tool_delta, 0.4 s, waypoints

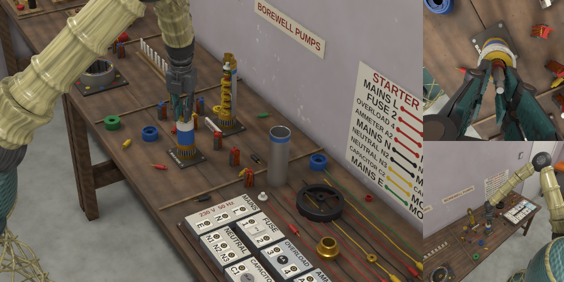R -90 1072 1593, 0 100 0, 96 0 -27, 18. Base. Camera 1248, 0 59 80, 100 1 0

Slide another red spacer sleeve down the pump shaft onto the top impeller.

R500499501500500500540 B500500500
